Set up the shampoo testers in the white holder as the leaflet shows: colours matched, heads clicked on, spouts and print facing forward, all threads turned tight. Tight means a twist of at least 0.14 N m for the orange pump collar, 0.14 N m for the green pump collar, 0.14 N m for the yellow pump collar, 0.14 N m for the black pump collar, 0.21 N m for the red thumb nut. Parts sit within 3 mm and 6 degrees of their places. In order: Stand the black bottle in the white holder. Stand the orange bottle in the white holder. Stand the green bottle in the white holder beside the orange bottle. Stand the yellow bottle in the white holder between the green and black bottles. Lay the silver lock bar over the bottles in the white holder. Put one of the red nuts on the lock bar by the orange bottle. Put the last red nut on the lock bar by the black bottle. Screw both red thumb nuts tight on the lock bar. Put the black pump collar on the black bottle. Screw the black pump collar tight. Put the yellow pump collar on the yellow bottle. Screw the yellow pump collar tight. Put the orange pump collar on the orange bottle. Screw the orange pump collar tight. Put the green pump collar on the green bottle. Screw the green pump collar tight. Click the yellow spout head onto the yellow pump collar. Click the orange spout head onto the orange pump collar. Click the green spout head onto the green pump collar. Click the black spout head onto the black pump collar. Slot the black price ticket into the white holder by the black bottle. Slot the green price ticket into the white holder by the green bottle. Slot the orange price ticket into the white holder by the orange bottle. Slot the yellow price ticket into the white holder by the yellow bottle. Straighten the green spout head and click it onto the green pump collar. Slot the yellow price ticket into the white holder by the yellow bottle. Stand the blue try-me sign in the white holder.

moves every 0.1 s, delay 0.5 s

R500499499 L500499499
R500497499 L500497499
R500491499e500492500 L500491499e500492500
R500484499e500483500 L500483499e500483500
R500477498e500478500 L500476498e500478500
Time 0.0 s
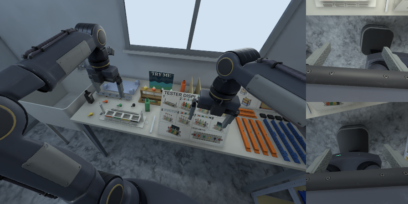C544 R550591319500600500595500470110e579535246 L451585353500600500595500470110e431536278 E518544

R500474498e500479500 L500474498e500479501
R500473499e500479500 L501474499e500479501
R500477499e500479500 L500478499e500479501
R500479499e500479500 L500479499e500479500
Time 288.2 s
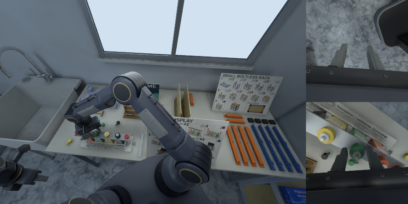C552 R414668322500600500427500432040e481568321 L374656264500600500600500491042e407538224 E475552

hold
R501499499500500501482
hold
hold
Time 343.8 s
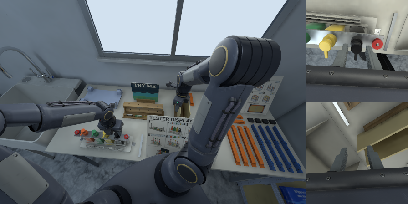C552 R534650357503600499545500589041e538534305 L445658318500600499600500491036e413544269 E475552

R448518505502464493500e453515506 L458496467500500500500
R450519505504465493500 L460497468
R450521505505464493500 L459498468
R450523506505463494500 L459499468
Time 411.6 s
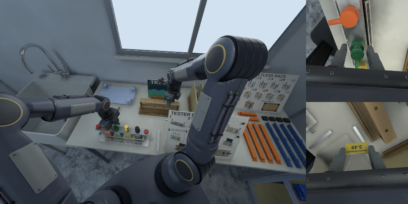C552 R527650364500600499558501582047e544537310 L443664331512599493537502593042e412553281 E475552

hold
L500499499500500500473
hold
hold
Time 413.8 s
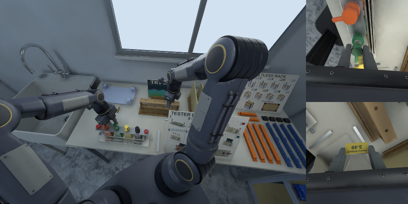C552 R527650364500600499558501582047e544537310 L443657330518597486544505590023e409553280 E475552

L500497499506530502500
L500497499506530501500
L500497499506531501500
L501497500506531500500e492501495
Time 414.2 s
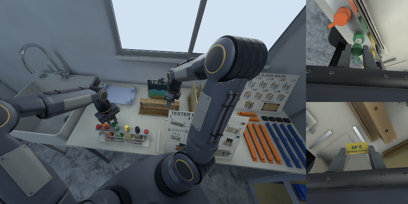C552 R527650364500600499558501582047e543537310 L442655330506599487579503561023e410553280 E475552

L501497500505529500500
L500498500504524499500
L500498500504518499500
L501498499502509499500
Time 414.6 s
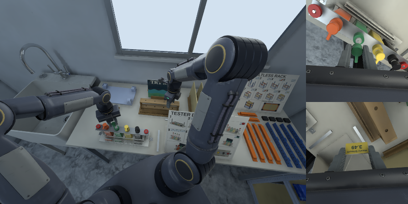C552 R527650364500600499558501582047e544537310 L442654331500600494598501521023e409552278 E475552

hold
L500500499
L500500499500500500500
L500500499
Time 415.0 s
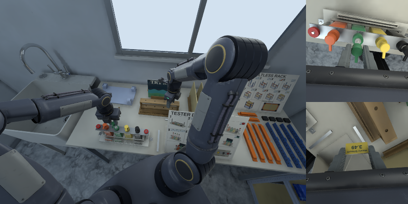C552 R527650364500600499558501582047e544537310 L442654331500600500599500489023e406552276 E475552

L500502498
L500505498499500501500
L501508498498500501500
L501510499
L500511499499500500500
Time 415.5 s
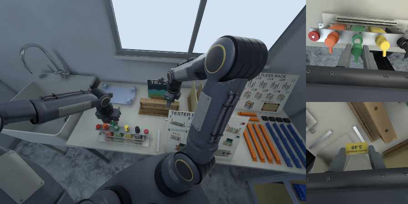C552 R527650364500600499558501582047e544537310 L443654331500600500599500488023e406552276 E475552

L500511498
L500509499
L500508499
L500508499
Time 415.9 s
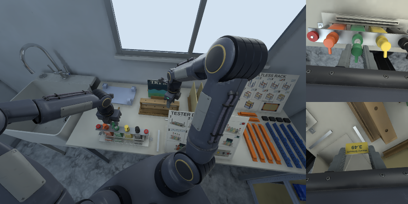C552 R527650364500600499558501582047e543537310 L443656331499600498599500488023e406554278 E475552

L500509499
L500510499
L499509499
L499507498
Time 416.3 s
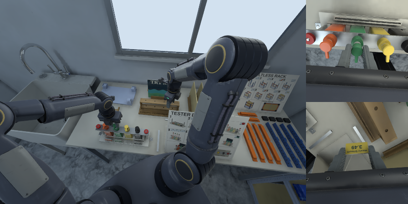C552 R527650364500600499558501582047e543537310 L443661331500600497599500488023e406556281 E475552

hold
hold
L500502498
L500498498
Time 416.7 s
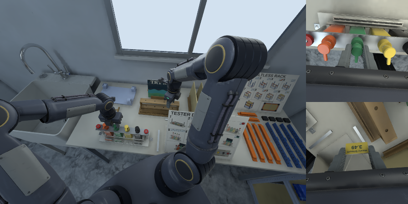C552 R527650364500600499558500582047e543537310 L443662331499600498599500488023e407556282 E475552

hold
hold
L500498499
hold
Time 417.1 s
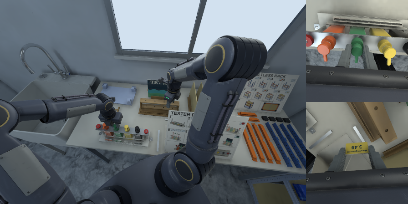C552 R527650364500600499558501582047e543537310 L443662331500600498599500488023e406556282 E475552

L500498499500500500519
hold
hold
hold
hold
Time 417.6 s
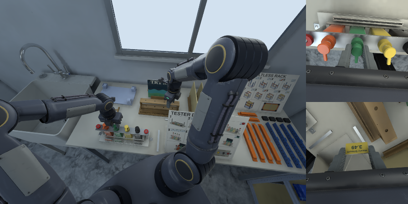C552 R527650364500600499558501582047e544537310 L443662331499600497599500488023e407556281 E475552

hold
hold
hold
L500493499
L500486499
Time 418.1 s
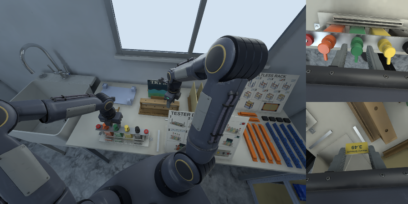C552 R527650364500600499558501582047e544537310 L443662331499600497599500488042e407556281 E475552

L505480498501499500500
L511479497501497500500
L523485497501494500500e509494499
L533495496501491500500
L535505495501491500500
L528511496501492500500
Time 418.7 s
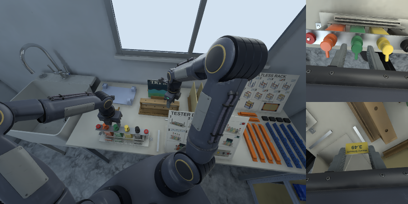C552 R527650364500600499558501582047e544537310 L444657330500600498599500489042e407554279 E475552

L516518497
L505524498
L500525499501500499500
L499521499
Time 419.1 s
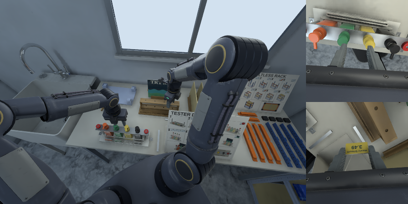C552 R527650364500600499558501582047e543537310 L455654329499600499600501499042e413552280 E475552

L499515499
L500509499500500500500
L500504499
hold
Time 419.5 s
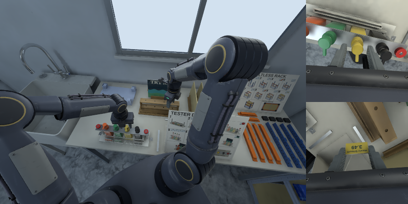C552 R527650364500600499558501582047e543537310 L459663329500600500600500503042e417555286 E475552

hold
L500500498500500500480
hold
hold
